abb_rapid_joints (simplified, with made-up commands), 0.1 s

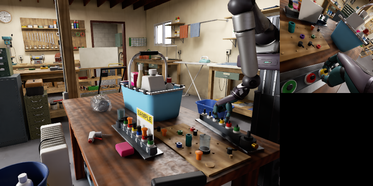R joints -13 71 9 122 65 -49 13, 372 18 69, 0 0 -100, 55 -84 0, 17, tips 16 30 125, 24 61 125, 7 62 126, -10 43 56, -22 42 51. Torso joints 846. Base. Camera 1165 652 435, -44 -87 -22, -89 45 -3
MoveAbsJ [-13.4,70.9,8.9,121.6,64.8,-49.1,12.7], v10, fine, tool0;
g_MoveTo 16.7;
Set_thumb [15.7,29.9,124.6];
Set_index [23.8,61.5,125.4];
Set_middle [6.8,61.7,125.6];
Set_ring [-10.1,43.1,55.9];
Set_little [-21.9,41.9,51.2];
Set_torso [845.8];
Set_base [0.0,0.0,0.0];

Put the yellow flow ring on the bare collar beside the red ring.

MoveAbsJ [-13.4,71.1,8.8,121.5,64.8,-49.0,12.7], v10, fine, tool0;
g_MoveTo 1.2;
Set_thumb [15.5,36.2,122.4];
Set_index [22.8,58.3,124.3];
Set_middle [6.6,58.6,124.5];
Set_ring [-10.2,43.4,55.7];
Set_little [-21.5,41.9,51.2];
Set_base [-0.1,0.0,0.0];
